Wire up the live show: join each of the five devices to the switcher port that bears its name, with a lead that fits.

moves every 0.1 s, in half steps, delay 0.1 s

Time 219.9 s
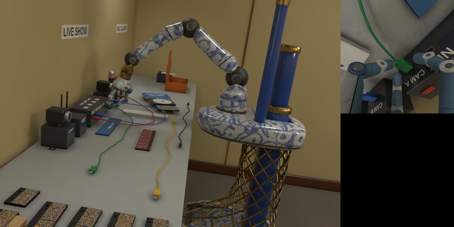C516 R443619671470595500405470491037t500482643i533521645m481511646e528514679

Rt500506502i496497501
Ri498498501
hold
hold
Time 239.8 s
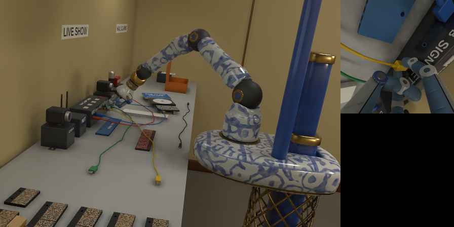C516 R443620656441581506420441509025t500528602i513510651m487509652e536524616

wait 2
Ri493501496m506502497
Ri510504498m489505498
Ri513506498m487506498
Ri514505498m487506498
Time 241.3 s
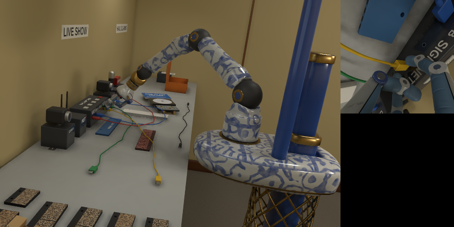C516 R443620656441581506420441509036t500528602i521513647m479512647e537524616

R528506500499502478500
R522502499500502484500
hold
hold
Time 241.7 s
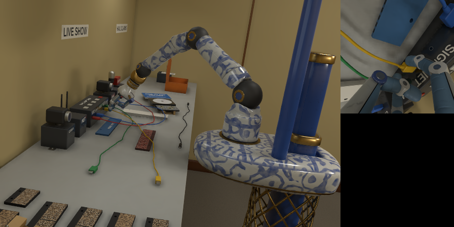C516 R447621656449586506415449510036t500528602i521513647m479512647e534522613

hold
Ri492495500m508495500
Ri485491498m515491498
Ri486491498m514492498
hold
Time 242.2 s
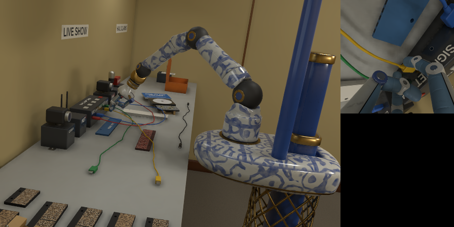C516 R447621656449586506414449510026t500528602i515509647m485508647e533522612

Ri495497499
Ri492497498m506497499
Ri489496496m509496497
Ri487495494m511496496
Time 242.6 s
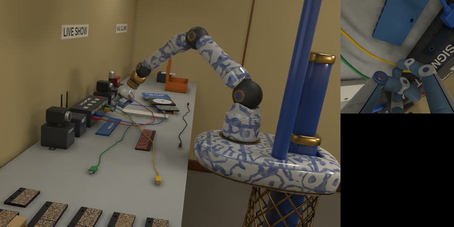C516 R447621656449586506415449510015t500528602i508504647m492504647e533522612

Ri486495492m513496494
Ri485495490m514496492
Ri485496489m515497490
hold
R500500500
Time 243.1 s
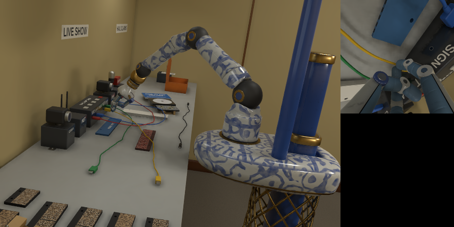C516 R447621656449586506415449510013t500528602i507503646m493502646e533522612

R495500501i498501499m502501499
R486498504i496501499m503502499
R479498504i494503499m504504499
R477500500i491505499m505505499
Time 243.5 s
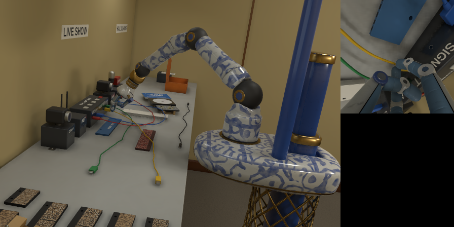C516 R445621656450586506414449510013t500528602i508500646m493501645e533523612

R474500501500500500500i488509498m507507499
R468500502i486514498m509512499
R465500505
R460502502
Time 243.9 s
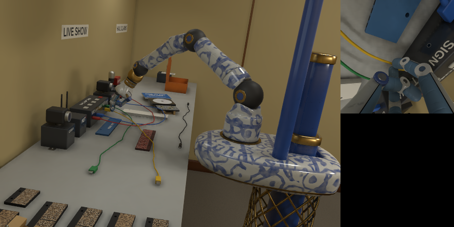C516 R443620657451587506414450510016t500528602i506493644m492496644e530525612

R455502501i498514502m504510501
R452502502i498525503m507520502
Ri504529506m504524505
Ri510532510m498527509
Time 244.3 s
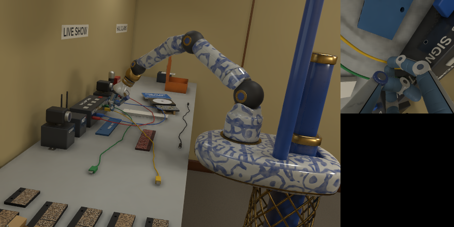C516 R441619658451587506414451510023t500528602i508486640m493488641e528527611

Ri515535512m494530510
R464506495i516535512m489533511
hold
R467510497i490520505m499523506
R466512494i488519505m495529508
